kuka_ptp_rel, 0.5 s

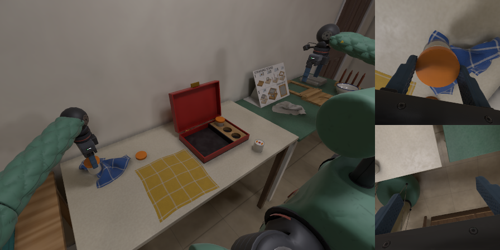R joints 35 108 -11 114 -66 106 -160, 473 -630 1167, 0 0 -100, 0 -100 0, 110. L joints 113 67 -109 104 99 -90 133, 735 473 954, 0 0 -100, 99 15 0, 60. Torso joints 524. Base. Camera 57 457 1531, 67 -47 -58, -57 -82 1

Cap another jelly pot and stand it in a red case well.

R: PTP_REL {A1 0.07, A2 0.05, A3 0.05, A4 -0.02, A5 0.07, A6 0.07, A7 -0.01}
L: PTP_REL {A1 -0.20, A2 -7.14, A3 0.77, A4 5.24, A5 2.03, A6 2.07, A7 -3.31}
L: GRIP(49.9)
SET_torso({t1 -0.9})
